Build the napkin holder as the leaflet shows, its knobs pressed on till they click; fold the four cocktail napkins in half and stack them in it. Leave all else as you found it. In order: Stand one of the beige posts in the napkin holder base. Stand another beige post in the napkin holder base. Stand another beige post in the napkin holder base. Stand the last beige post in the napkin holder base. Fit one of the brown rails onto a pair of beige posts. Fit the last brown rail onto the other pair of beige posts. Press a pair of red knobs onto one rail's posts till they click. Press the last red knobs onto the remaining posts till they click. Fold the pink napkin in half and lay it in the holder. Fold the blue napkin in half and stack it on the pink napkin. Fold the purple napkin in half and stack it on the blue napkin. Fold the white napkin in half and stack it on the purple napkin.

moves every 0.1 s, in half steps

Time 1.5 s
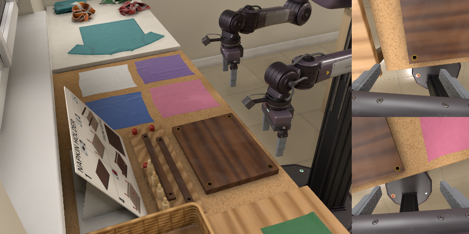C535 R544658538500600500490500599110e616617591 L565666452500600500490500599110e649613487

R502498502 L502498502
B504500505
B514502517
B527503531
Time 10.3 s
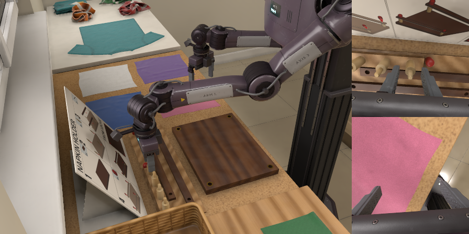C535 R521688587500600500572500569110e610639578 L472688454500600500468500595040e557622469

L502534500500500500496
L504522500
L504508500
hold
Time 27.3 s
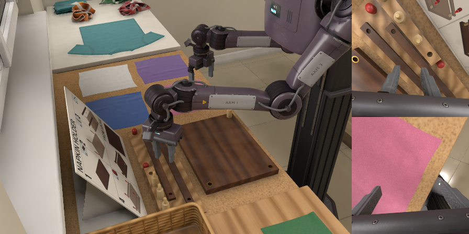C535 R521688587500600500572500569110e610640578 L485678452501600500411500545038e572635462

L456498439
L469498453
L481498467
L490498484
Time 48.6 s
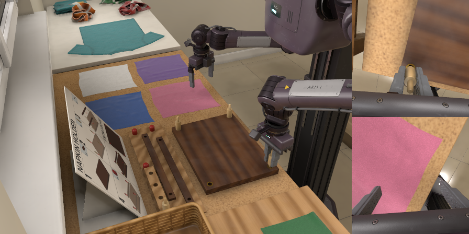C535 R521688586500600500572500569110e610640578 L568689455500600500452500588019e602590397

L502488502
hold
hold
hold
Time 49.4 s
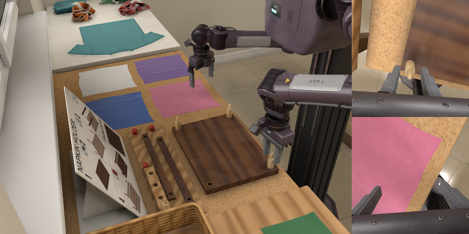C535 R521688586500600500572500569110e610640578 L568686456500600500452500588038e603589396

L500458500e498480496
L502454502
L496456500
L468464485
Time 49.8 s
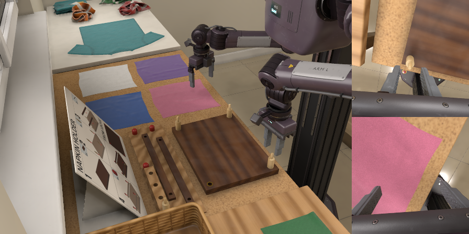C535 R521688586500600500572500569110e610640578 L567676455499600500452500588038e603584395

L439472470
L425484464500502500500
L423494464500504500500
L423500464e466496507
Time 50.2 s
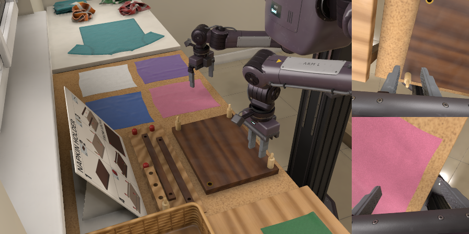C535 R521688586500600500572500569110e610640578 L552672448500600500454500589038e599583396

L425500464500502500500e464492507
L423500462
L423500462498504500500
L423502462
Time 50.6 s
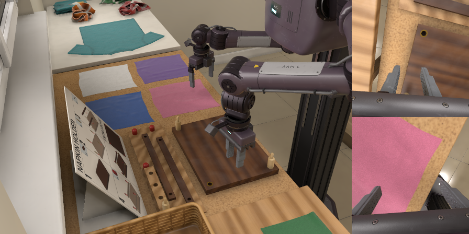C535 R521688586500600500572500569110e610640578 L534672439500600500455500589038e590582398

L419502462500502502500
L419504462500502502500
L421504462e445496524
L419506462500504500500
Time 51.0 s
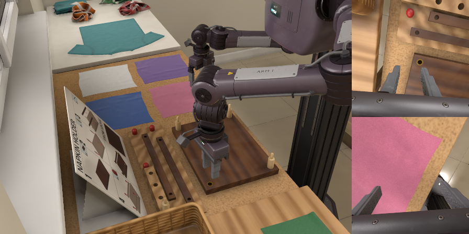C535 R521688586500600500572500569110e610640578 L516674430500600500457500590038e579582402

L417508460
L417510460498502502500
L419510460498502502500
L427510464
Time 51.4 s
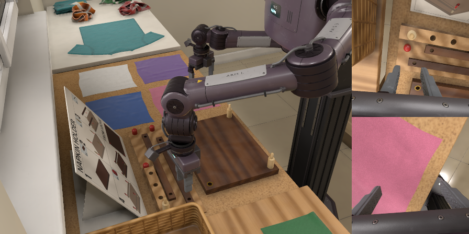C535 R521688586500600500572500569110e610640578 L497676420500600500459500591038e566583412

L437510470500502502500
L455508479
L470506485
L486502492
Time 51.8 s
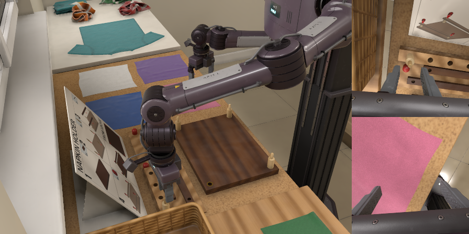C535 R521688587500600500572500569110e610639578 L486678415500600501460499592038e555585423

L498500498498500500500
hold
hold
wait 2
L504498502
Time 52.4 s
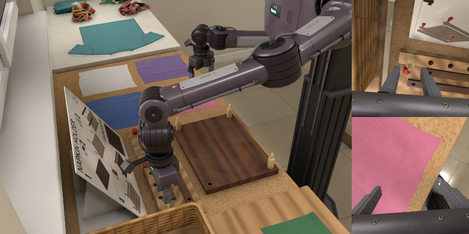C535 R521688587500600500572500569110e610640578 L485679415500600500460500592038e554585424

L506496502
hold
hold
hold
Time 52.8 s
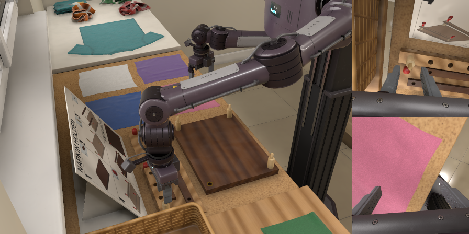C535 R521688587500600500572500569110e610640578 L485678415500600500460500592038e554585424

L502508502
L502520502
L504534502
L504542502
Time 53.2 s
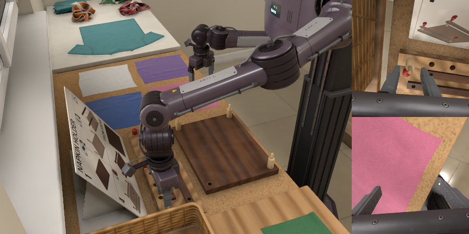C535 R521688587500600500572500569110e610640578 L485683415500600500460500592038e553587426

L504544502
L504542502500500502497
L502534502
L504522502500500500500
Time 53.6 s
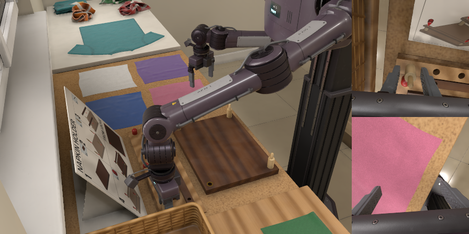C535 R521688587500600500572500569110e610640578 L485693415500600500460500592035e551593432

L504510502
L504500502
hold
L506496502500500500465
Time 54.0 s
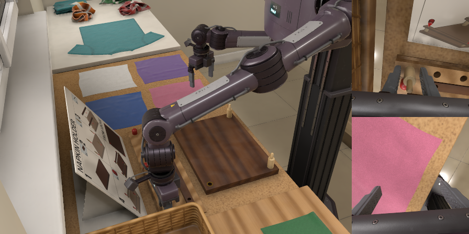C535 R521688587500600500572500569110e610639578 L485694415500600500460500592035e550595435

hold
hold
hold
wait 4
L506496502
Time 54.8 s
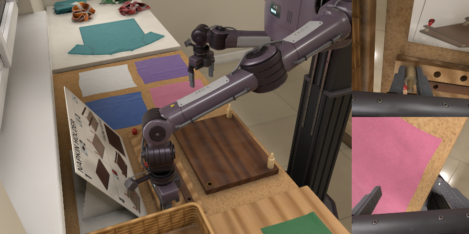C535 R521688587500600500572500569110e610640578 L485694415500600500460500592019e550595435

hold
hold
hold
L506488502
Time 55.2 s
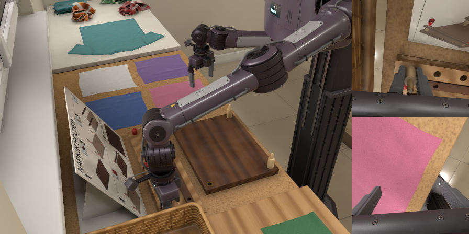C535 R521688587500600500572500569110e610640578 L485694415500600500460500592019e550594435

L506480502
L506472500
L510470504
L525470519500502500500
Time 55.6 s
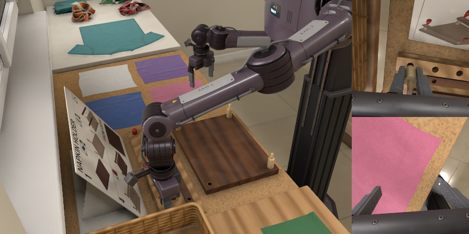C535 R521688587500600500572500569110e610640578 L486689415500600500460500592019e553591428

L543472531500504500500
L557476538500506500500
L569486548500512500500e550492447
L574498556502516500500e549494455
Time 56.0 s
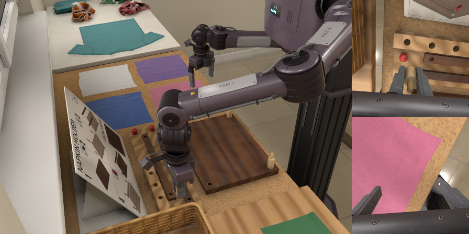C535 R521688586500600500572500569110e610639578 L497684423500600499465501594019e565588413

L578502558502518500500
L574504556500516498500
L565506550500510498500
L553508540502506500500
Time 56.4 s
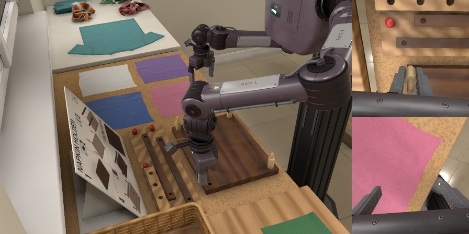C535 R521688587500600500572500569110e610640578 L513685435500600499476501597019e575589406

L537508529
L523506519
hold
L504500502
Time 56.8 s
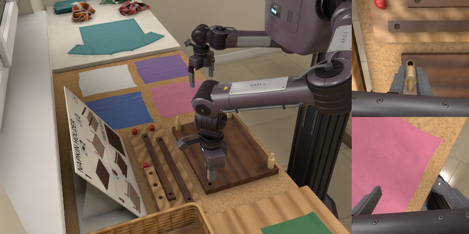C535 R521688586500600500572500569110e610640578 L519687439500600500477500597019e578590405

hold
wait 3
L498498500
L498500500
hold
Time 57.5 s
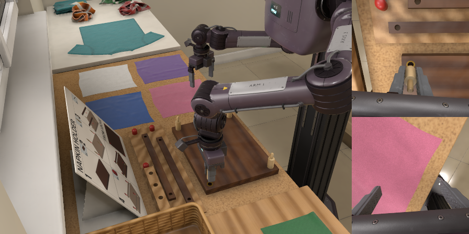C535 R521688587500600500572500569110e610640578 L518687439500600500477500597019e577590405

hold
L502498502
hold
L502500502
L500506502
L500508502
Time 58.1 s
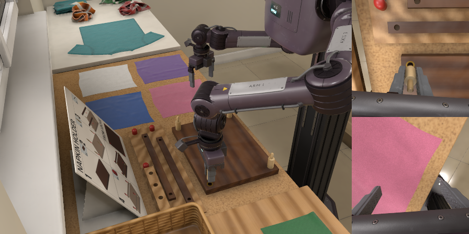C535 R521688587500600500572500569110e610640578 L518688439500600500477500597019e577590405

L502508502
L502506502
L502506500
L502506500
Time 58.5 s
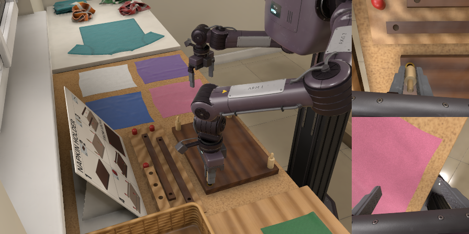C535 R521688586500600500572500569110e610640578 L518690439500600500477500597019e577591406

L502506502
L500508502
L502508500
L502506502
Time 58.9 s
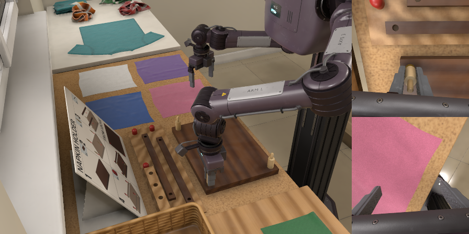C535 R521688587500600500572500569110e610640578 L518692439500600500477500597019e577592406

L502506502
L502506502
L500506500
L500506500
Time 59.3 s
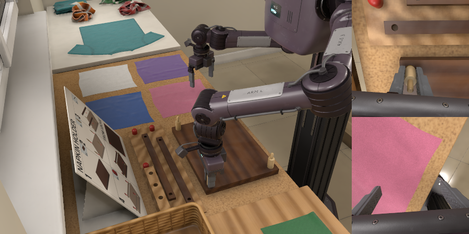C535 R521688587500600500572500569110e610640578 L518694439500600500477500597019e577593407

L502504502
L502504502
hold
hold
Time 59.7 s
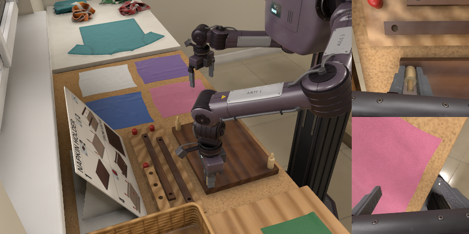C535 R521688587500600500572500569110e610640578 L518694439500600500477500597019e576593407

L504476502e498484496
L504454502500500500519
L502462500
hold
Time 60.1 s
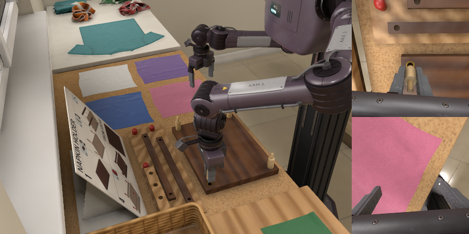C535 R521688587500600500572500569110e610639578 L518687439500600500477500597021e577590405

L502496502
hold
hold
hold
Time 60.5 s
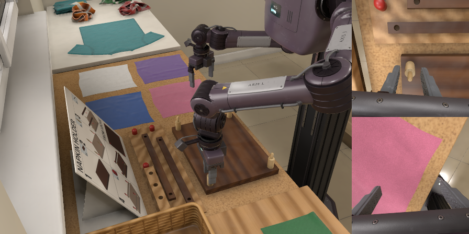C535 R521688586500600500572500569110e610639578 L518687439500600500477500597038e577589405

L502490500
L502478500
L502466502
L502458502
